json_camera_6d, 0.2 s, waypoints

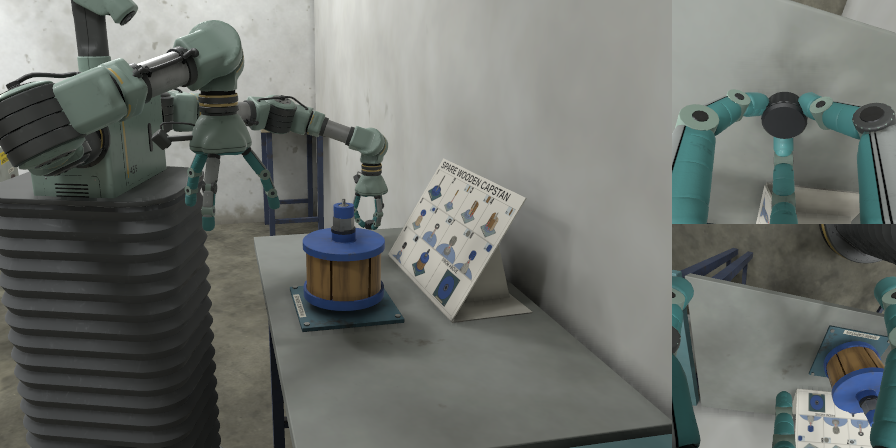R -178 -28 991, 0 95 30, 12 -30 95, 142, tips 0 -82 147, 71 41 147, -71 41 147. L 104 -3 1842, 0 95 30, 58 -25 78, 28, tips 0 21 146, 18 -11 146, -19 -12 146. Base. Camera 599, 0 -95 -30
{"right": {"position": [-0.178, -0.028, 0.991], "rotation": [-0.992, -0.035, 0.117, 0.123, -0.301, 0.946], "gripper": 0.142, "thumb": [0.000, -0.082, 0.147], "index": [0.071, 0.041, 0.147], "middle": [-0.071, 0.041, 0.147]}, "left": {"position": [0.104, -0.003, 1.842], "rotation": [-0.818, -0.171, 0.549, 0.575, -0.249, 0.779], "gripper": 0.028, "thumb": [0.000, 0.021, 0.146], "index": [0.018, -0.011, 0.146], "middle": [-0.019, -0.012, 0.146]}, "base": [0.000, 0.000, 0.000]}

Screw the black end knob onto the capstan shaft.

{"right": {"position": [-0.178, -0.027, 0.991], "rotation": [-0.992, -0.034, 0.118, 0.123, -0.301, 0.946], "gripper": 0.142, "thumb": [0.000, -0.082, 0.147], "index": [0.071, 0.041, 0.147], "middle": [-0.071, 0.041, 0.147]}, "left": {"position": [0.043, -0.036, 1.685], "rotation": [-0.997, 0.024, -0.074, -0.078, -0.298, 0.951], "gripper": 0.013, "thumb": [0.000, -0.003, 0.133], "index": [-0.011, 0.007, 0.126], "middle": [0.010, 0.007, 0.126]}, "base": [0.000, 0.000, 0.000]}
